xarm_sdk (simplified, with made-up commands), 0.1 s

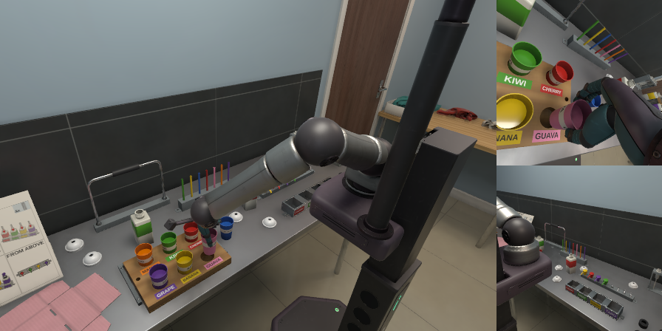R 340 409 126, -7 -16 -98, 91 -42 0, 45, tips 16 14 124, 24 74 126, 6 74 126, -10 42 57, -22 41 52. Base. Camera -256 782 828, 64 -57 -52, -64 -77 5
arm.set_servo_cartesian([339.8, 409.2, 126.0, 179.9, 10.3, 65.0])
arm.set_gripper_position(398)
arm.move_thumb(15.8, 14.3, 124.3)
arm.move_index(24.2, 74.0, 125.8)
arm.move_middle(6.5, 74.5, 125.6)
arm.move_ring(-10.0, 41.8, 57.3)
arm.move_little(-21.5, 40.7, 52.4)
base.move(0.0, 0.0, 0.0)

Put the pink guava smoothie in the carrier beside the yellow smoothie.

arm.set_servo_cartesian([341.5, 416.3, 115.2, 179.9, 10.1, 65.2])
arm.set_gripper_position(265)
arm.move_thumb(15.3, 22.4, 123.8)
arm.move_index(23.3, 71.1, 124.9)
arm.move_middle(6.4, 69.9, 124.6)
arm.move_ring(-10.5, 41.4, 57.8)
arm.move_little(-20.7, 39.9, 52.9)
base.move(-0.1, 0.1, 0.0)
